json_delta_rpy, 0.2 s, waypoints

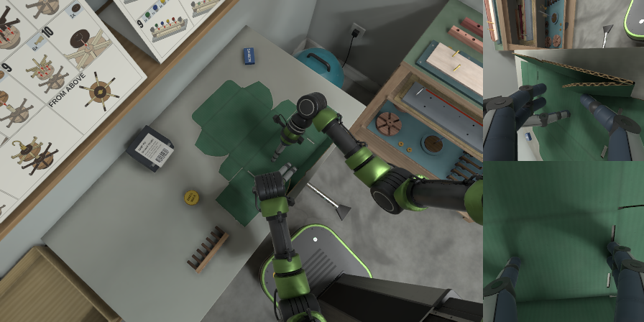R 522 -177 16, 2 0 -100, 11 -99 1, 126, tips 0 -75 146, 12 74 147, -12 74 146. L 437 -79 60, 9 -70 -71, -8 70 -71, 51, tips 0 34 145, 12 -34 146, -12 -34 146. Base. Camera 328 210 1159, 22 -18 -96, -66 -75 -1

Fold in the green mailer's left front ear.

{"right": {"position": {"x": -5.2, "y": -3.2, "z": -17.4}, "rotation": {"roll": 0.2, "pitch": 0.9, "yaw": -0.2}, "grip": 0.93, "thumb": {"thumb_x": 0.0, "thumb_y": 20.6, "thumb_z": 5.8}, "index": {"index_x": 0.0, "index_y": -5.4, "index_z": 2.1}, "middle": {"middle_x": 0.0, "middle_y": -15.5, "middle_z": 4.5}}, "left": {"position": {"x": 27.1, "y": 34.9, "z": 9.5}, "rotation": {"roll": 0.0, "pitch": 0.0, "yaw": 7.1}, "thumb": {"thumb_x": 0.0, "thumb_y": 0.4, "thumb_z": -0.1}, "index": {"index_x": 0.0, "index_y": -0.3, "index_z": 0.0}, "middle": {"middle_x": 0.0, "middle_y": -0.3, "middle_z": 0.0}}}
